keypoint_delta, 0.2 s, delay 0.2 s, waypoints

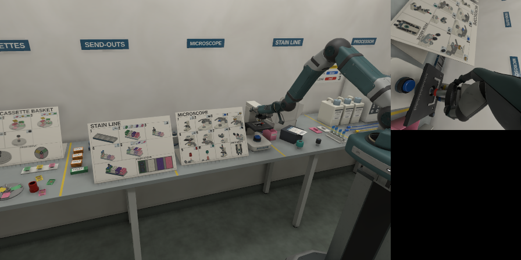R 433 575 1426, 21 67 71, -93 -8 35, 73, tips 15 20 123, 28 87 129, 4 130 119. Base. Camera 796, 1 43 90, 100 -3 0

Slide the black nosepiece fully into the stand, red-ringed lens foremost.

R496506489506490508494499503t500501500i495507499m500500500 B500500500
